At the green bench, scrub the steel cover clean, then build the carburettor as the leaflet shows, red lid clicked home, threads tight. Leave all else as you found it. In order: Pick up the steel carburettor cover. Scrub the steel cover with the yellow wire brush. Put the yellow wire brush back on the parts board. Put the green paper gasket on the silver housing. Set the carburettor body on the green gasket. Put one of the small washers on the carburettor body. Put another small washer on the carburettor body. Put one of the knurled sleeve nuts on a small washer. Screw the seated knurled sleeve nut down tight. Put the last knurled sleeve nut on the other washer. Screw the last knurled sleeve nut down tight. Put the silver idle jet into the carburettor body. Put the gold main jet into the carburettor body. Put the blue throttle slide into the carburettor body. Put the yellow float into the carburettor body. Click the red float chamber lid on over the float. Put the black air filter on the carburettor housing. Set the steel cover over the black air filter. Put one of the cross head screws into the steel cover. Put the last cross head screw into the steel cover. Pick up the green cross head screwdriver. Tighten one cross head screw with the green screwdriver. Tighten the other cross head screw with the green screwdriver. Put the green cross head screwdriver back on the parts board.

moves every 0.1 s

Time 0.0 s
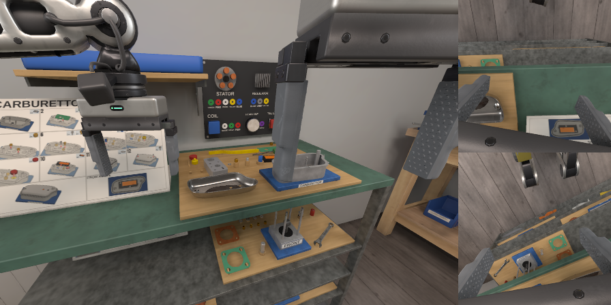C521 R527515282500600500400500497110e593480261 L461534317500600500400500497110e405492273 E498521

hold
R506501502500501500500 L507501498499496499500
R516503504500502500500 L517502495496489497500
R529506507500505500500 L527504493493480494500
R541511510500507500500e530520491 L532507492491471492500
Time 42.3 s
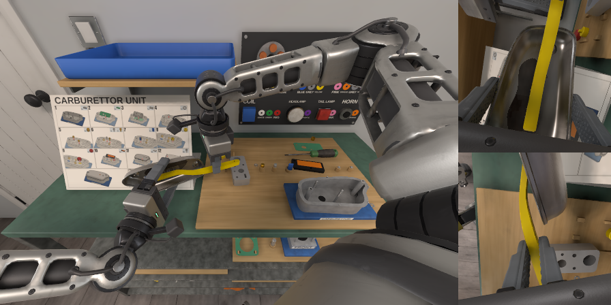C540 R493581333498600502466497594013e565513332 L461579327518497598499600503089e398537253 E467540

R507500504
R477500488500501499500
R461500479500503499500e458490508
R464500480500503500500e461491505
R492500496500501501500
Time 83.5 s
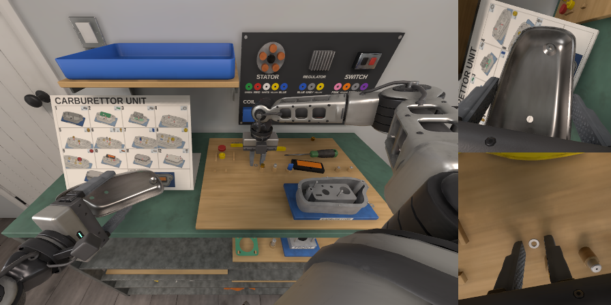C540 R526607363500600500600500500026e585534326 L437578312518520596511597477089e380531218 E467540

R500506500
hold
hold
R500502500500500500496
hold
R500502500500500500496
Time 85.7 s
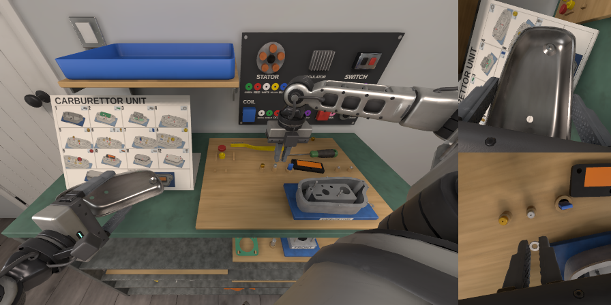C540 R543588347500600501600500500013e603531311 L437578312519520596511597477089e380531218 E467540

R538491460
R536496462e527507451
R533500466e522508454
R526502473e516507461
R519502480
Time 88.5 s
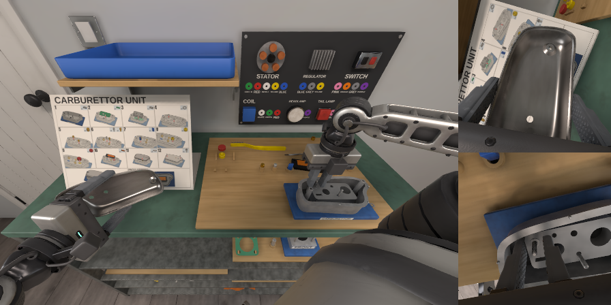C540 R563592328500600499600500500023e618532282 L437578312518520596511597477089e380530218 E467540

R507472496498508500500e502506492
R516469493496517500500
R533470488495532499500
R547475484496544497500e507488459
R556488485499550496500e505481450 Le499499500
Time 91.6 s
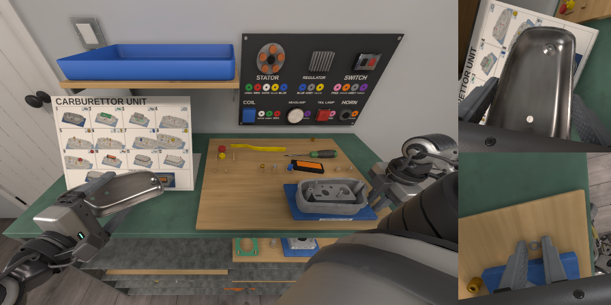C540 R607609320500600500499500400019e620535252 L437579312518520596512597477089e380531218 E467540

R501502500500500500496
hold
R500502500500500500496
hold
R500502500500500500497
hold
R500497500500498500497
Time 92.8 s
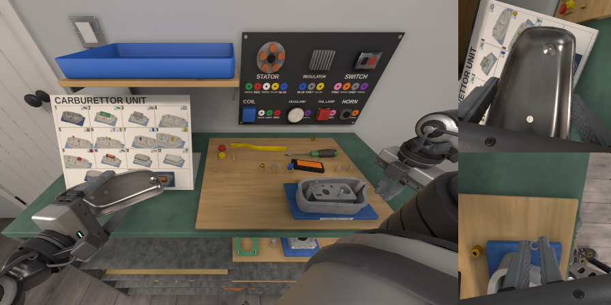C540 R607593320501600497535497406013e619531251 L437578312519521596512597477089e380530218 E467540

R470464497501450503500e500495500 Le499499500
R457475496502449503500e501499505
R450488497501450502500e503502513
R451502500501452500500e502500523
R459510503501460500500e502501526
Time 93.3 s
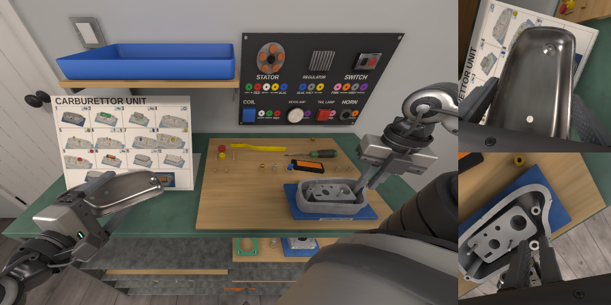C540 R585583319500600500595500470013e620530256 L437578312518520596512597477089e380531218 E467540

R471512503500472500500
R483508502500483500500
R492505501500492500500
R497502500500497501500
hold
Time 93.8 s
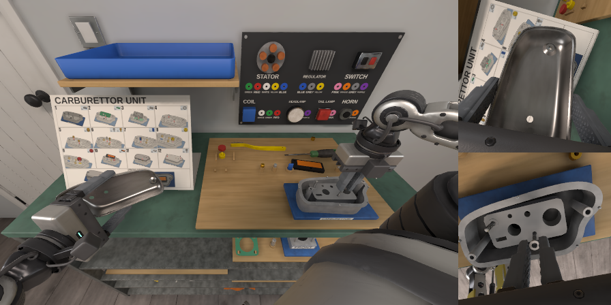C540 R576586320500600500600500500013e620530263 L437578312519520596511597477089e380530218 E467540

hold
R501504500
R501508500
R501511500
R500512500
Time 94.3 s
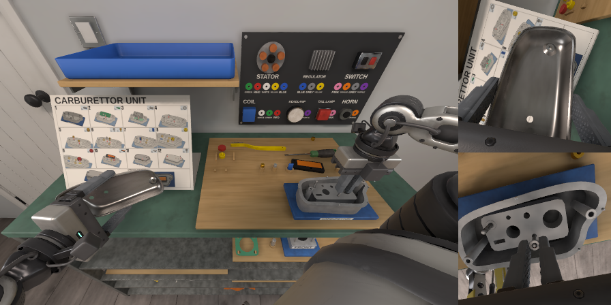C540 R576589320500600500600500500013e620530263 L437578312518520596511597477089e380530218 E467540

R500514500
R500515500
R500510500
hold
hold
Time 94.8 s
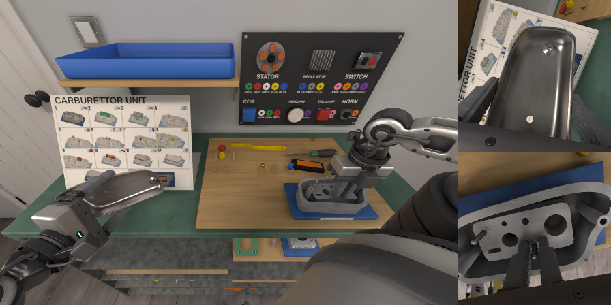C540 R576595320500600500600500500013e620529263 L437578312518520596511597477089e380530218 E467540

hold
R500500500500500500510
hold
hold
hold
R500495500e500504499
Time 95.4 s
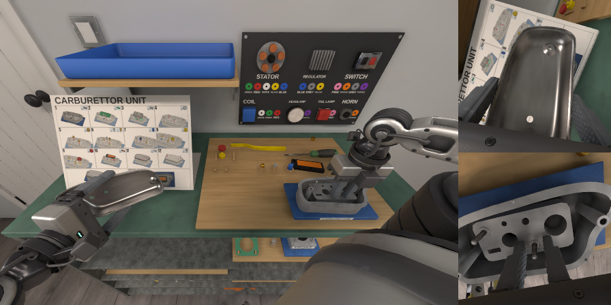C540 R576595320500600500600500500023e620529264 L437578312518520596511597477089e380530218 E467540

R500486500
R502478502
R505473505
R512476516
R522485532501500499500e499502518
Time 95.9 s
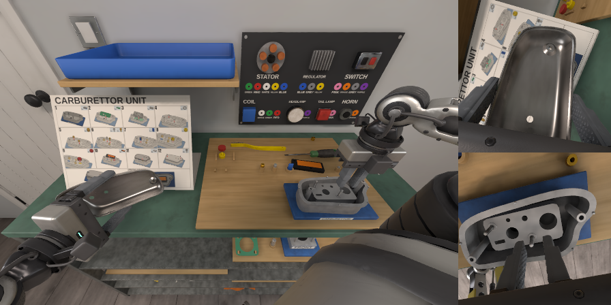C540 R579584323500600500600500500023e620530264 L437578312518520596511597477089e380530218 E467540

R527500543e498502526
R527514546500500499500e497501531
R526526539
R527535526
R524535513500500500500
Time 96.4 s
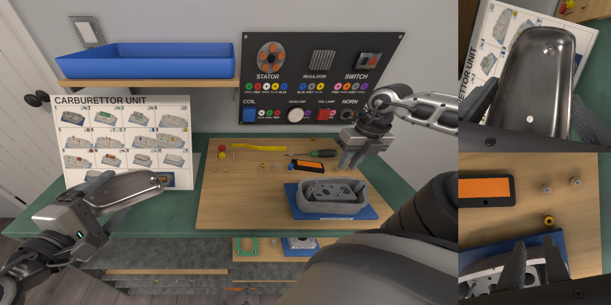C540 R591590342501600500600499500023e619530276 L437578312519521596511597477089e380530218 E467540

R518526504
R511516499
R506508498
R502503499
hold
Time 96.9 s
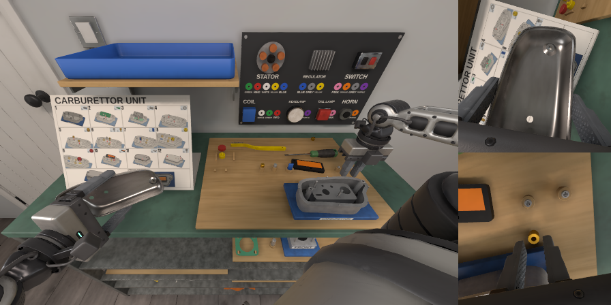C540 R598600344501600500600499500023e619530276 L437578312518520596511597477089e380530218 E467540

hold
R500506500500500501506
R499512499
R499514499e501504502
R499511500
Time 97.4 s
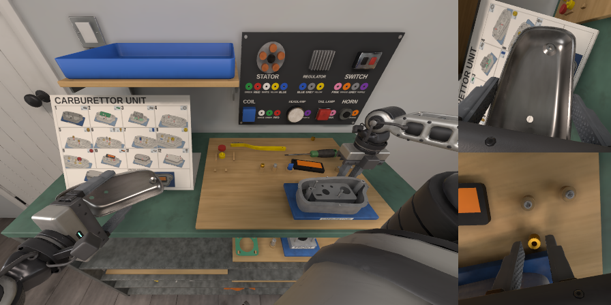C540 R598604343500600500600500500029e619530277 L437578312518520596511597477089e380530218 E467540

R500506500
hold
hold
R500500500500500500494
hold
hold
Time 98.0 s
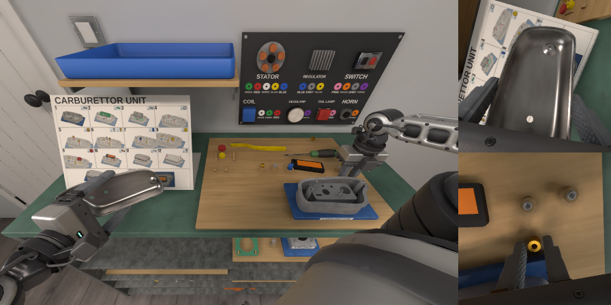C540 R598606343500600500600500500023e619531277 L437578312519520596511597477089e380530218 E467540

R500500500500500500494
hold
R500500500500500500494
hold
hold
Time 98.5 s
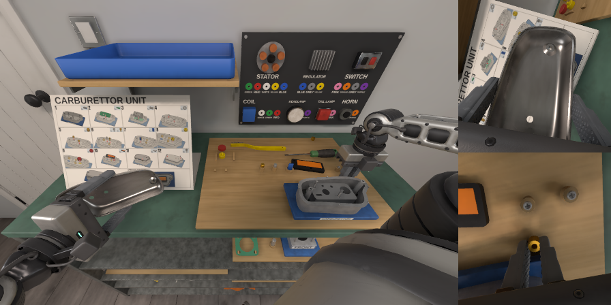C540 R598606343500600500600500500014e619531277 L437578312518520596511597477089e380530218 E467540

R500498500500499500495
R500490500500496500495
R500481500501491501500
R500474500500476501500
R499471499500460501500e501500495
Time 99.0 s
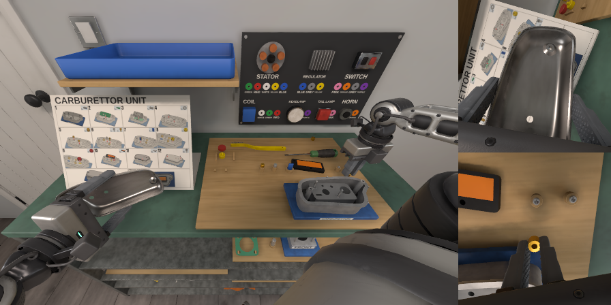C540 R598597344499600500597501525014e619530276 L437578312518520596511597477089e379530218 E467540

R498470499500451500500e502502495
R498469498501449500500e501501496
R497468497501448500500e501499497
R495469495500448500500e500499498 Le499500500
R493470494500448500500e501500500
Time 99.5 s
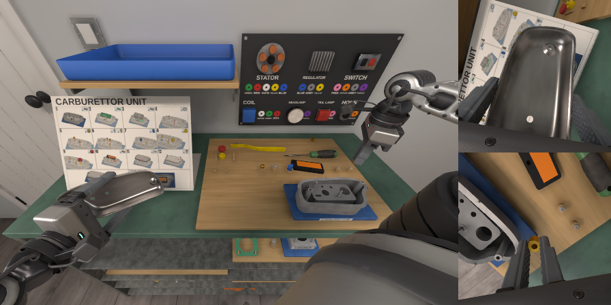C540 R596581342499600500537500593014e620531273 L437579312518520596511597477089e380531218 E467540

R490472493500447500500
R484478490500447500500
R478485488501448499500e500502501
R474495488501448500500e500504502
R472504489500447500500e499503503
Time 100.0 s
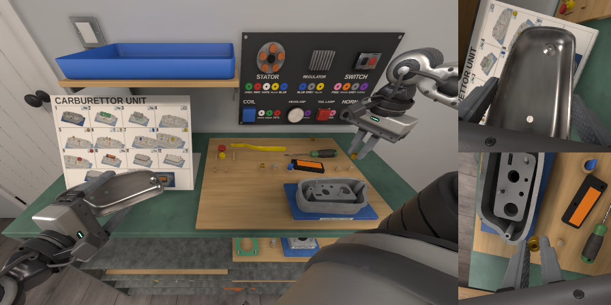C540 R585573336500600501445499584014e620531273 L437578312518520596512597477089e380531218 E467540

R471510489500447500500e500500505
R472512489500448500500e500500505
R473512489500448500500e500500507
R473513490500448500500e499501509
R474514490500450500500e499500510
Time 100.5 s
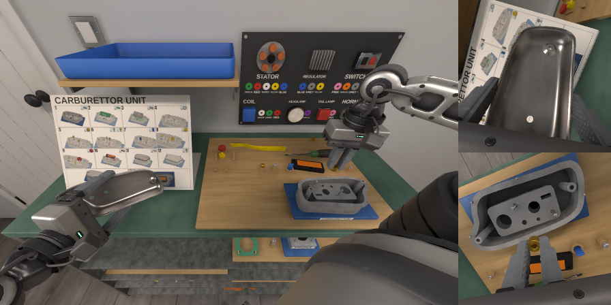C540 R572578331500600501401500513014e619531276 L436578312518520596511597477089e380530218 E467540

R476514491500453500500e499500510
R481513493500461500500e498499510
R486511494500471500500e499500508
R491507496500483500500
R496503499500492500500
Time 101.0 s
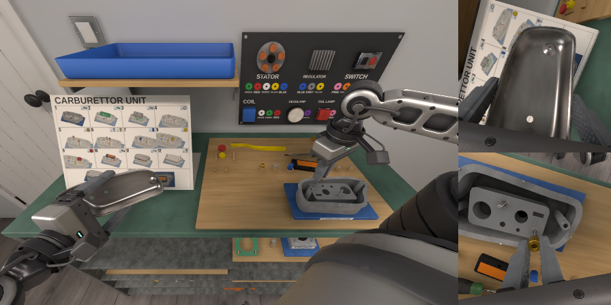C540 R563584328500600501412500452014e618531281 L437578312518520596511597477089e380530218 E467540

hold
hold
hold
R500503500
R500507500
R500509499
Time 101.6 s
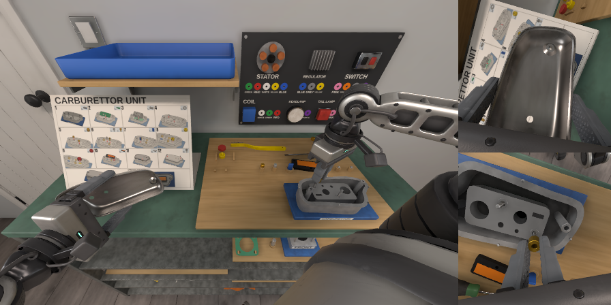C540 R563586328500600500413500450014e618530281 L437578312519520596511597477089e380530218 E467540

R500510499
R500511500
R500512500499500500500
R500508500
hold
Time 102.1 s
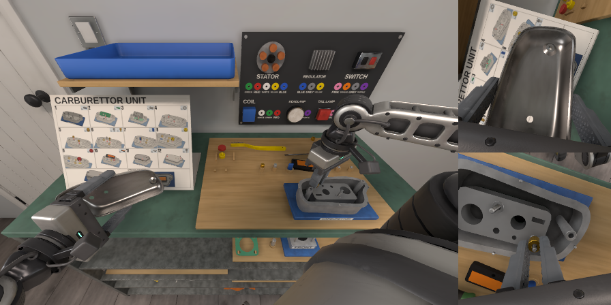C540 R562591327500600499413500450014e618530282 L437578312519520596511597477089e380530218 E467540

R500500500
hold
R500500500500504500500
R500500500500524500500
R500500500500545500500e501503500
R500500500500556500500
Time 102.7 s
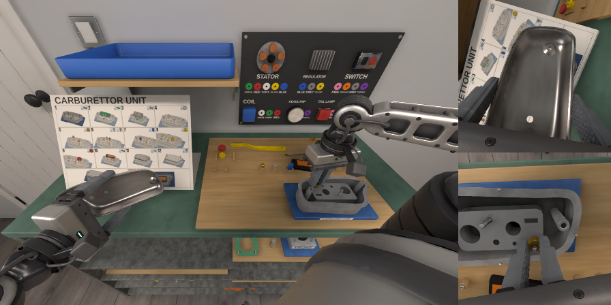C540 R562592328500600500400500491014e618530282 L437578312518520596511597477089e379530218 E467540

R501500500500558500500
R501500500500559500500e501501499
R501500500500559500500
R501500499500559500500
R501500499500559500500e501501499
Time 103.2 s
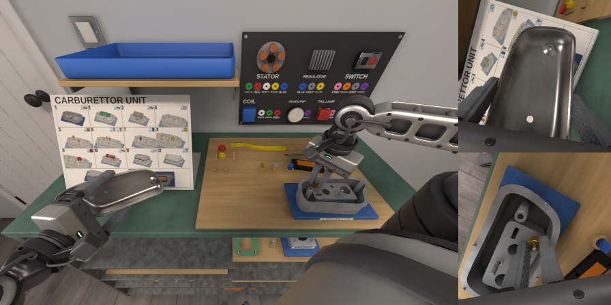C540 R563592328499600500436499577014e618530281 L437578312519520596511597477089e380530218 E467540

R501500499499559500500
R501500499499558500500e500502501
R501500499499558499500
R501500499500559499500e500501501
R500500499500559499500
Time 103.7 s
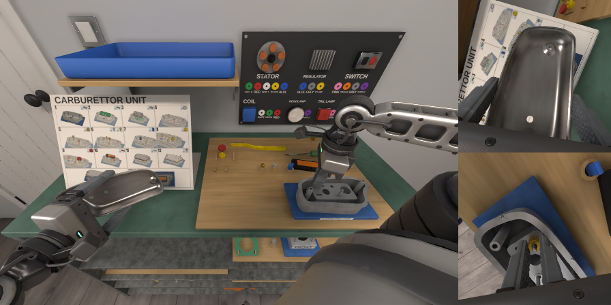C540 R563591327499600500546500589014e618530281 L437578312519520596511597477089e380530218 E467540

R500500499500559500500e500502501
R500500499499559500500
R500500499499559500500e500503500 Le499500500
R500500499499559500500
R500500499500559500500
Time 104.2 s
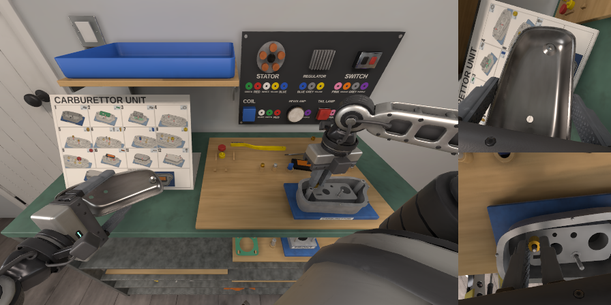C540 R562591327499600500600501502014e618531281 L437577312518520596511597477089e379530218 E467540

R500500499500558499500e499501500
R500500499499558499500
R500500499499559500500
R499500499499559500500e500502501 Le499500500
R500500499500559500500
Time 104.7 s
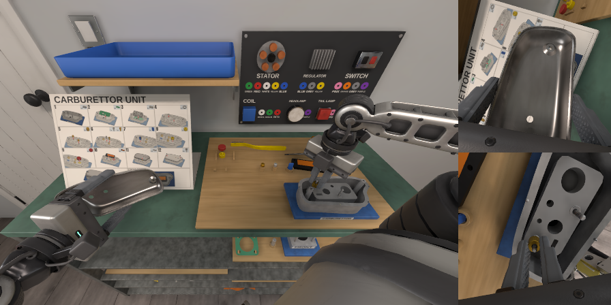C540 R562591327500600500550500413014e618531281 L437577312519520596511597477089e379530218 E467540

R500500500499559500500
R500500500499559500500e499501501
R500500500499555500500
R500500500500535500500
hold
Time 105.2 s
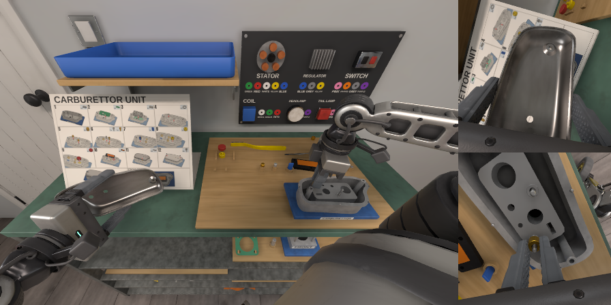C540 R562591327499600500468500405014e618531281 L437577312518520596511597477089e379530218 E467540

R500500499500502500500
hold
hold
R500500500500500500510
R500500500500500500509
hold
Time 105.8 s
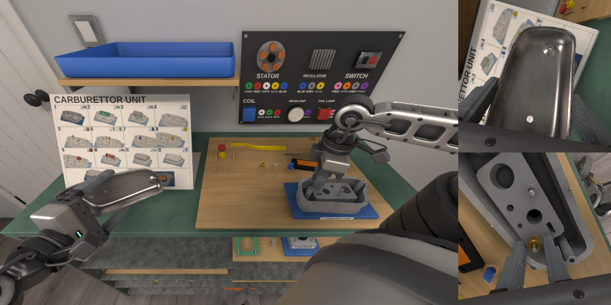C540 R562591327499600500468500405023e618531281 L437577312518520596511597477089e379530218 E467540

hold
R500500500500496500500
R500500499500476500500e499503499
R501500499500454500500
R501500500500442500500
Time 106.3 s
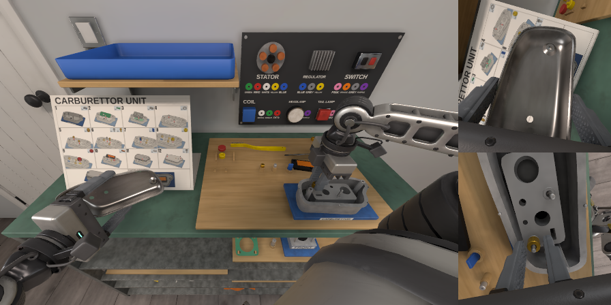C540 R563592327500600500512500401023e618532281 L437578312518520596511597477089e379531218 E467540

R500500500500440500500e500500500
R500500500500440500500
R500500500501440500500
R500500500501440501500e500500498
R500499500500440501500
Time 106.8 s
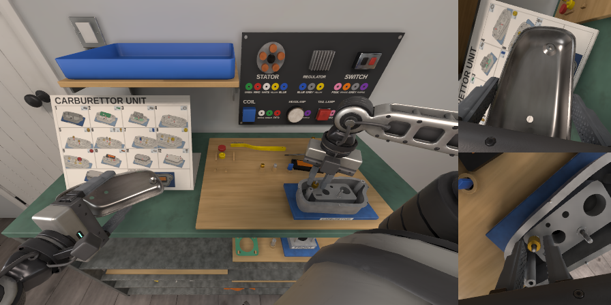C540 R563592327499600500594501465023e618532281 L437578312518520596512597477089e380531218 E467540

R500499500500440500500
R500500500500440500500e499499501
R500500500500440500500
R500500500500440500500
R500500500500439500500e499501498
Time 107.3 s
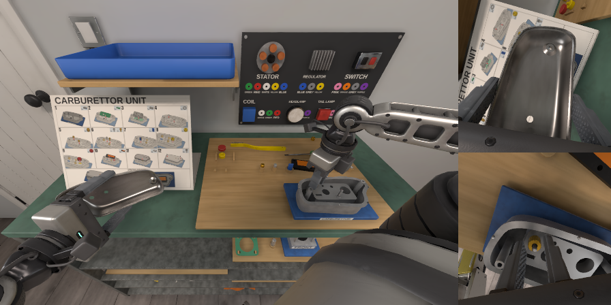C540 R563592327500600499574500567023e618531281 L437578312518520596511597477089e380530218 E467540

R500500500500439501500
R500500500500440501500
R500500500501440500500e501498499
R500500500501440500500
R500500500500440500500e501501501
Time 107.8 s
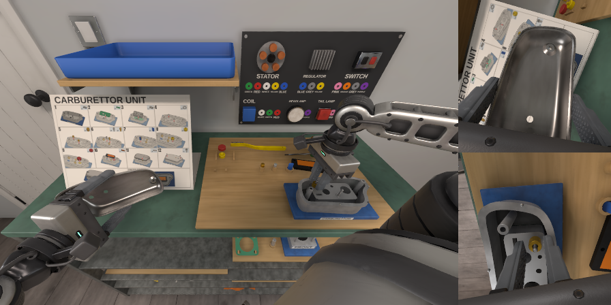C540 R563591327500600500474500597023e618530281 L437577312519520596511597477089e379530218 E467540

R500500500500440500500
R500500500500440500500
R500500500500440500500e501500501
R500500500500440500500
R500500500500440500500
